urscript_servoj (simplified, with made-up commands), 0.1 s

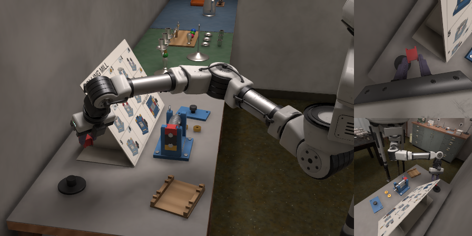R joints 29 101 -85 86 -109 92 83, 884 89 145, 45 -24 -86, -46 -89 0, 28. Torso joints 605. Base. Camera 227 910 788, 36 -79 -49, -91 -42 1
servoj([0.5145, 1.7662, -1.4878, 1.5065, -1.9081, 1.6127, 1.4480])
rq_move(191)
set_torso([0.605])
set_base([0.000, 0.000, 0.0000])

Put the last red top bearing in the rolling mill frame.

servoj([0.6350, 1.8060, -1.4021, 1.6743, -1.8352, 1.6398, 1.4097])
rq_move(252)
set_base([0.000, 0.000, -0.0001])
